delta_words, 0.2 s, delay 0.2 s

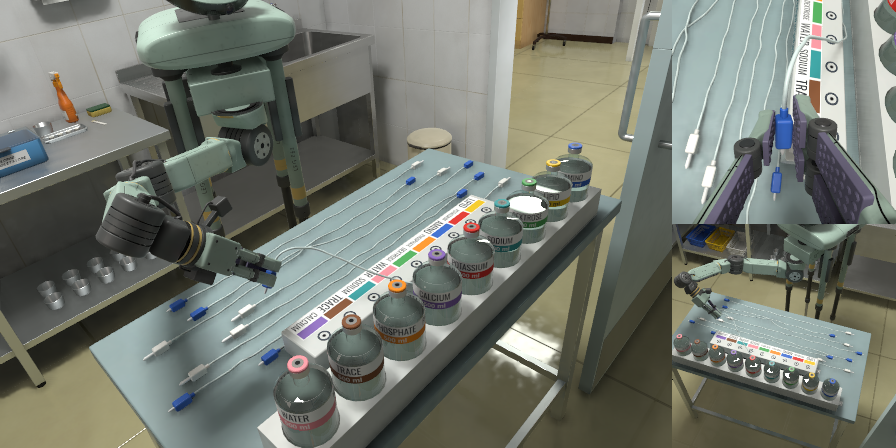R -180 495 662, 54 72 45, 75 -16 -64, 14. Base. Camera 666, -6 53 84, 99 12 0

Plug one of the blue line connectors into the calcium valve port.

R right 29 up 11 away 35 tipaway 8 cw 12 tipright 11 close 14
